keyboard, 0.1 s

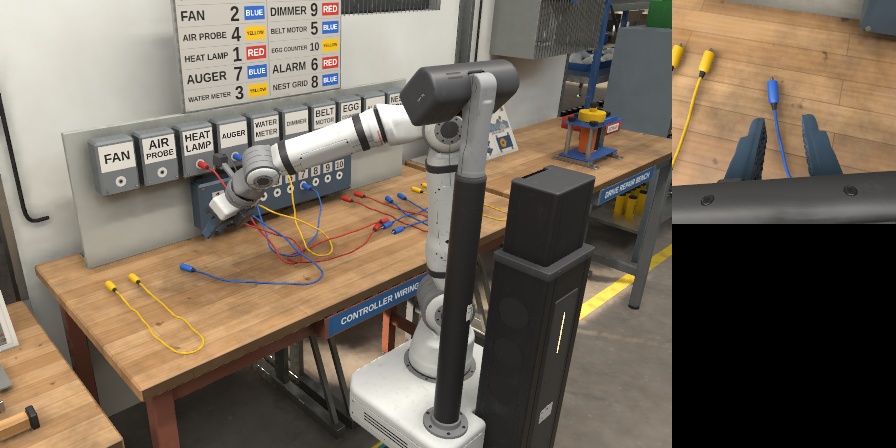R -268 539 1199, -54 77 35, 54 0 84, 30. Base. Camera 661, 0 40 92, 100 -1 0

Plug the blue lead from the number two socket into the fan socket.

> a8 f13 w2
